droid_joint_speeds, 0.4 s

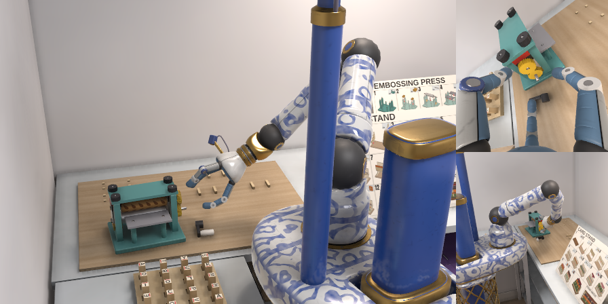R joints 51 59 49 124 49 25 11, 465 156 122, 17 84 -51, 33 -54 -78, 75, tips 0 -46 147, 39 23 147, -40 23 147. Torso joints 577. Base. Camera -883 790 935, 80 -43 -43, -48 -88 -1

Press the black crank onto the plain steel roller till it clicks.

[-0.72, -0.99, -0.27, 0.36, 0.43, -0.62, 0.98, 0.47, 0.000, 0.000, 0.000, 0.000, 0.000, 0.000, 0.000, 0.000, 0.000, 0.000, 0.000, 0.000, 0.000]
